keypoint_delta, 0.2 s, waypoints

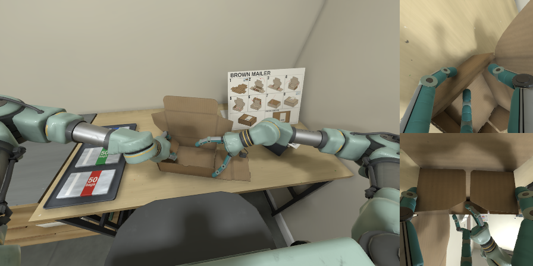R 33 450 330, -82 57 7, -36 -41 -84, 142, tips 0 -92 140, 82 48 138, -49 28 152. L -143 469 351, 7 82 56, 9 -57 82, 61, tips 0 54 147, 29 -13 151, -27 -15 149. Base. Camera 527, 0 72 70, 100 0 0

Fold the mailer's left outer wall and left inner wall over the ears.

R500500500497496490505505509t498511505i489486507m502499500 L495500501499503497499498504t500500500i499501500m502500499 B500500500
